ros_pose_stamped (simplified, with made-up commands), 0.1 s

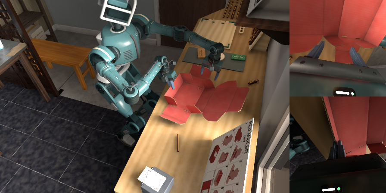R 427 -27 61, 35 2 -94, 93 3 35, 3. L 612 109 130, -13 0 -99, -99 0 13, 82. Base. Camera 955 -978 1145, -43 53 -73, 83 54 -10
right_pose: {position: {x: 0.4266, y: -0.0274, z: 0.0613}, orientation: {x: 0.683, y: 0.708, z: 0.131, w: 0.124}}
right_gripper: {position: 0.0026}
left_pose: {position: {x: 0.6117, y: 0.1091, z: 0.1296}, orientation: {x: 0.705, y: -0.706, z: -0.045, w: 0.045}}
left_gripper: {position: 0.0824}
base: {forward: 0.0000, left: 0.0000, turn_left: 0.000}

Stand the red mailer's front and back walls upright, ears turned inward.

right_pose: {position: {x: 0.4366, y: -0.0248, z: 0.0630}, orientation: {x: 0.704, y: 0.705, z: 0.064, w: 0.062}}
right_gripper: {position: 0.0000}
left_pose: {position: {x: 0.6115, y: 0.1089, z: 0.1292}, orientation: {x: 0.705, y: -0.706, z: -0.045, w: 0.045}}
base: {forward: 0.0002, left: 0.0000, turn_left: 0.000}
